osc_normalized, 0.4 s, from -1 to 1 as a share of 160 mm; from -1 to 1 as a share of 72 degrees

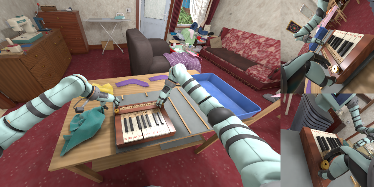R 535 -246 88, 0 0 -100, -50 86 0, 32, tips 13 17 104, 20 62 106, 6 62 105. L 525 45 130, 14 -4 -99, -5 100 -5, 33, tips 13 -17 104, 20 -62 105, 6 -62 105. Base. Head -12 33. Camera 176 -19 546, 70 -17 -69, -20 -98 4

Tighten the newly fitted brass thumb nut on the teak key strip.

[-0.003, -0.001, 0.001, 0.000, 0.000, 0.000, 0.20, 0.000, 0.000, 0.000, 0.000, 0.000, 0.000, 0.000, 0.000, 0.000, 0.022, -0.123, -0.093, 0.036, 0.095, -0.036, 0.19, 0.000, 0.000, 0.000, 0.000, 0.000, 0.000, 0.000, 0.000, 0.000, 0.000, 0.000, 0.000, 0.000, 0.000]
